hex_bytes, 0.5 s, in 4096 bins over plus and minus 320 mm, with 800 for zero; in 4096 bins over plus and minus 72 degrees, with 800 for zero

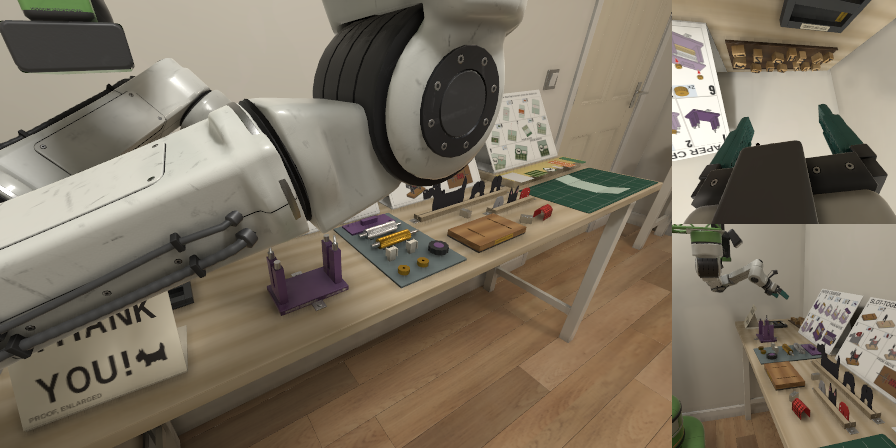R -298 198 537, -63 58 52, -64 0 -77, 94. Base. Camera 414, -2 46 89, 100 4 0

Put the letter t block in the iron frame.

800800800800800800000A1C809809
